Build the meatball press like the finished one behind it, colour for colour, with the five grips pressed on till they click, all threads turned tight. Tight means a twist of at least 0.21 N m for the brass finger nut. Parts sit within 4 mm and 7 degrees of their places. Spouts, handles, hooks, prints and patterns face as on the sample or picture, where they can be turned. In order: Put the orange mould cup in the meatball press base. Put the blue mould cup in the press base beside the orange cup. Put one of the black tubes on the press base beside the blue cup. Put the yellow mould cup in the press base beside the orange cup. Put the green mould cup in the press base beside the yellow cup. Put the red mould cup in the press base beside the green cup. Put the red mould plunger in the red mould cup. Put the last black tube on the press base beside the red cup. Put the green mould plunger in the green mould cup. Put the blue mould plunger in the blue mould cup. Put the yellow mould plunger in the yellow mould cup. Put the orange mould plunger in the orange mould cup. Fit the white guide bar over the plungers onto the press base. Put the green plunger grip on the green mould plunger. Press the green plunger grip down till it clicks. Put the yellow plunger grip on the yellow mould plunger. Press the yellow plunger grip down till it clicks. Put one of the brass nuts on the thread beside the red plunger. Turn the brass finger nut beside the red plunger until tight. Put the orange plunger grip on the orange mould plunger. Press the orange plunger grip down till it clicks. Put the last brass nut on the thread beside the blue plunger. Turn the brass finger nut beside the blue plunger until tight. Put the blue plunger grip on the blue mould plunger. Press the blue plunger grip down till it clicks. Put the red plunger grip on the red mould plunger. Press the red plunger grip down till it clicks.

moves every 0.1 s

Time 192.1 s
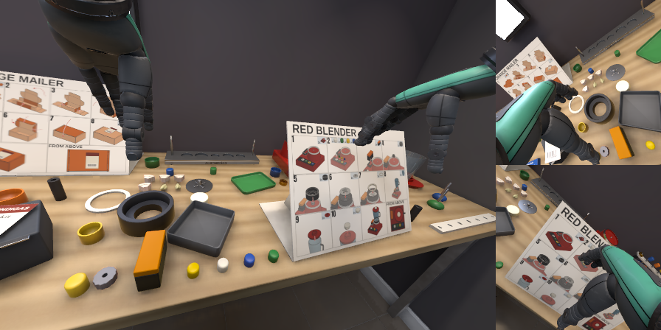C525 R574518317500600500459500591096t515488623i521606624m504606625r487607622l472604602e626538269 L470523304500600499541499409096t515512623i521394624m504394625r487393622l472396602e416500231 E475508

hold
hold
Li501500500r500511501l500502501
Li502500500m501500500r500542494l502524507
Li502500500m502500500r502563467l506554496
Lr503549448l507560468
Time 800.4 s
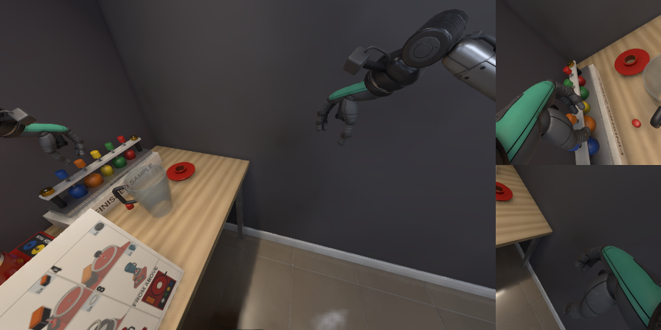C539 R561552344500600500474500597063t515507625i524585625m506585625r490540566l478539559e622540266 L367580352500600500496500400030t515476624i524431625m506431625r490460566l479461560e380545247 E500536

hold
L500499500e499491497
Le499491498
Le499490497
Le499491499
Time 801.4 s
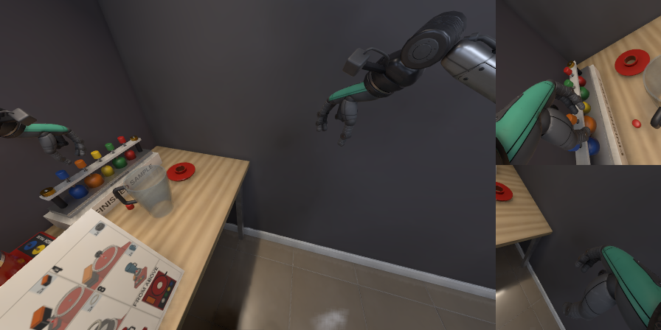C539 R561553344500600500474500597063t515507625i524585625m506585625r490540566l478539559e622540266 L367580353500600500496500400030t515476624i524431625m506431625r490460566l479461560e380538247 E500536

hold
L504509500500503500500t500502500i500498500m500498500
L508520500500506500500
L512534501500510500500
L514541501500513500500
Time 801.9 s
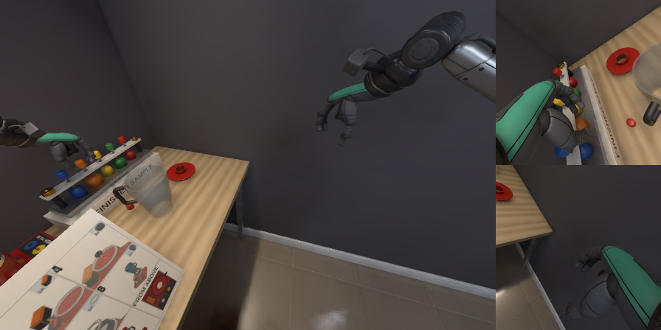C539 R561553344500600500474500597063t515507625i524585625m506585625r490540566l478539559e622540266 L369587353500600500488500401033t515477624i524429625m506429625r490460566l479461560e380539247 E500536

L517547501500514500500
L517548501500515500500
L518549501500515500500e504509513
L518549501500515500500
L517546501501514500500
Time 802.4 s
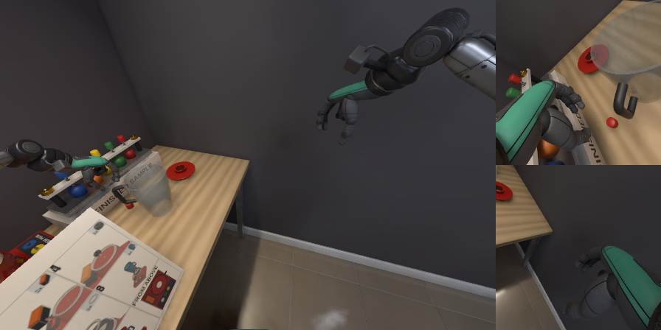C539 R561552344500600500474500597063t515507625i524585625m506585625r490540566l478539559e622540266 L379612353500600500461500408034t515478624i524429625m506429625r490460566l479461560e382543252 E500536

L515543501500513500500
L512534501500510500500
L509524500500507500500
L505512500
hold
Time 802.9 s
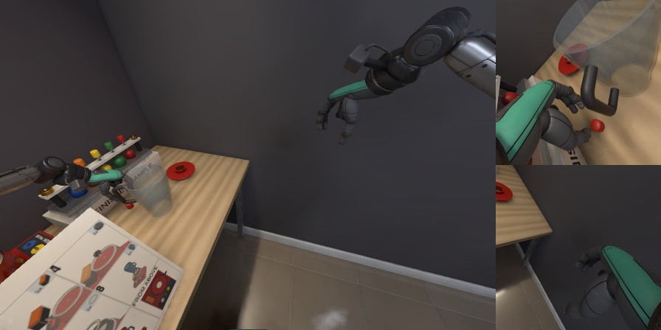C539 R561552344500600500474500597063t515507625i524585625m506585625r490540566l478539559e622539266 L383626353500600500450500414034t515478624i524429625m506429625r490460566l479461560e385549257 E500536

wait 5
L501499500
hold
hold
hold
L499510498
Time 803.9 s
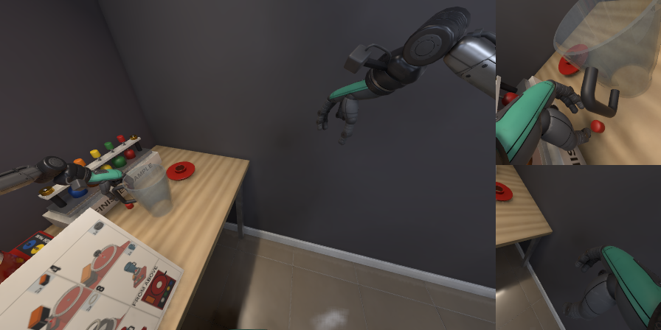C539 R561552344500600500474500597063t515507625i524585625m506585625r490540566l478539559e622540266 L384625353500600500450500414034t515478624i524429625m506429625r490460566l479461560e385549257 E500536

L499520496
L499526495
L499525497501501500500
L499523499
L500520500500500500500
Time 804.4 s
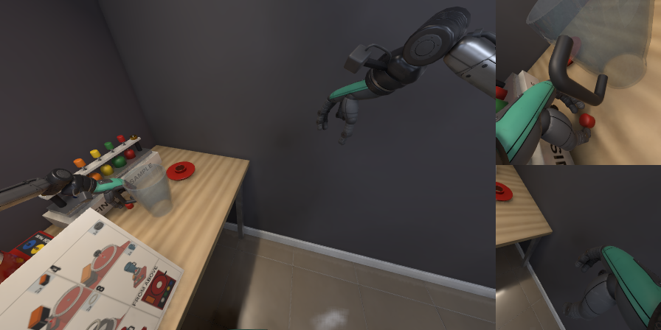C539 R561552344500600500474500597063t515507625i524585625m506585625r490540566l478539559e622540266 L383635352500600500449500414034t515478624i524429625m506429625r490460566l479461560e387554259 E500536

L500512500
hold
hold
Lt500497500i500502500m500503500
Lt500495500i500508500m500505500
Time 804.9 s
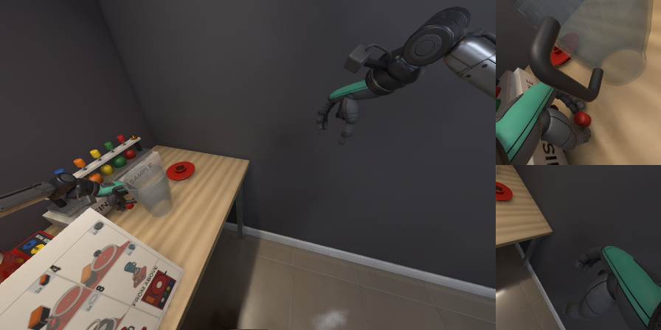C539 R561552344500600500474500597063t515507625i524585625m506585625r490540566l478539559e622540266 L383640352500600500449500414032t515477624i524429625m506429625r490460566l479461560e388556260 E500536

Lt500495500i500504500m500505500
Lt500495500i500505500m500505500
Lt500496500i500504500m500505500
Lt500496500
Lt500496499i499501500m500502499l500500499
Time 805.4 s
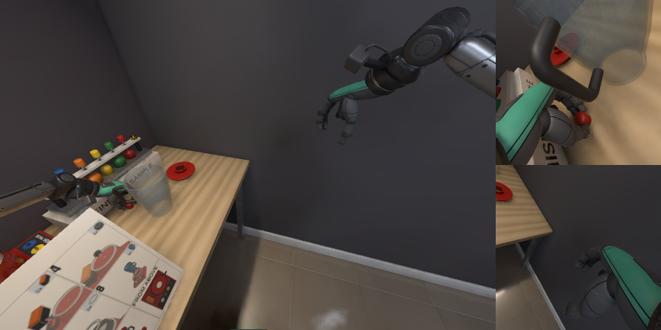C539 R561552344500600500474500597063t515507625i524585625m506585625r490540566l478539559e622540266 L383640352500600500449500414020t515472625i524437625m506436626r490460566l479461560e388556260 E500536

Lt501489497i499503499m500504498r500500497l500500497
L500499500t502484495i499505498m500506497l501500497
L500493500t501486496i499506498r500500497
L500485500t501485496i499508498m499509497r500500497l501499498
L500477500r500500497l501500498
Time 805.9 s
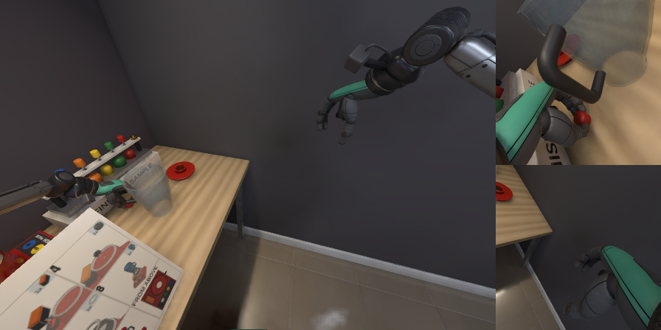C539 R561552344500600500474500597063t515507625i524585625m506585625r490540566l478539559e622539266 L383637352500600500449500414017t515469624i524437625m506436625r490460562l479461556e387554259 E500536

L500473499r500500497l500500498e494485492
L500473499m500508497r500500497l500500498e494485494
L500477500
L500487500r500499498l500499498
hold
